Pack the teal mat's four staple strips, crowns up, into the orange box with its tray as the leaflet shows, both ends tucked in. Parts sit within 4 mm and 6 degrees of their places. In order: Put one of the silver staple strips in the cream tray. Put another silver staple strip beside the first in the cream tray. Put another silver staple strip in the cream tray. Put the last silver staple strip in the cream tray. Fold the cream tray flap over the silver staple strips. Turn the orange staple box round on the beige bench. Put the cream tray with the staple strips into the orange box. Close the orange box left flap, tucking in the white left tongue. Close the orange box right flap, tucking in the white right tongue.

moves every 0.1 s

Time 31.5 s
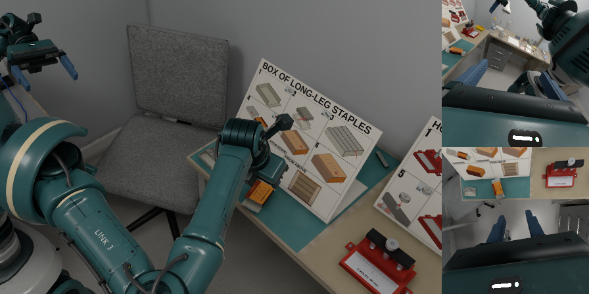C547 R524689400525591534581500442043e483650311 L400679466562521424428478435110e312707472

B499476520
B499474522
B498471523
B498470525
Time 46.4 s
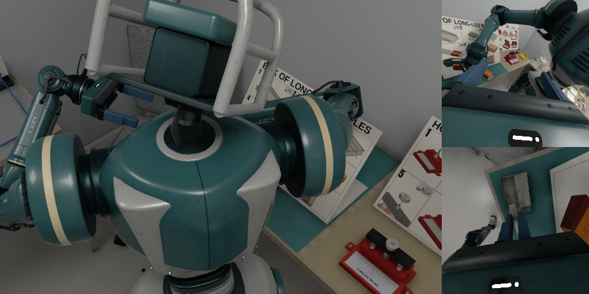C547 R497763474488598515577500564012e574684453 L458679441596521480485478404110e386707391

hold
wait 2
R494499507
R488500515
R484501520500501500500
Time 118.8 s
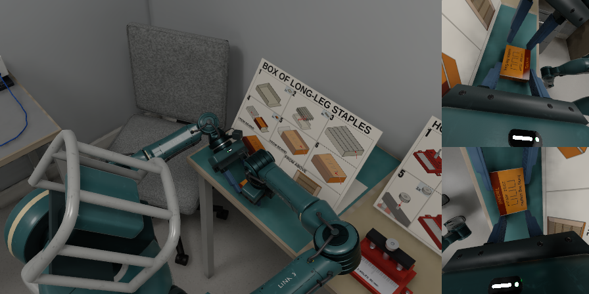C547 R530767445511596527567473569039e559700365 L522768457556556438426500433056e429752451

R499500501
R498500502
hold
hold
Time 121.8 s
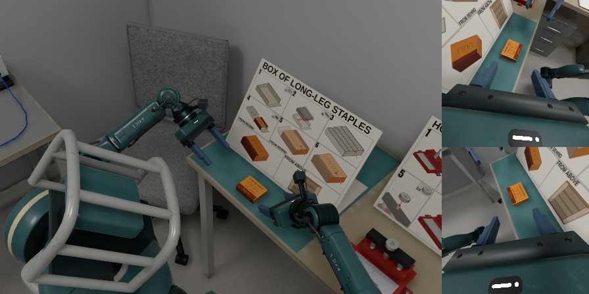C547 R535749428461564566586500551071e575714318 L500747468566559453441500419072e408748457

hold
hold
hold
hold
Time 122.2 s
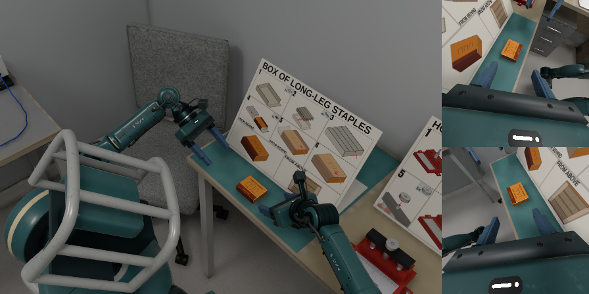C547 R535749428461564566586500551071e575714318 L500747468566559453441500419072e408748457

done
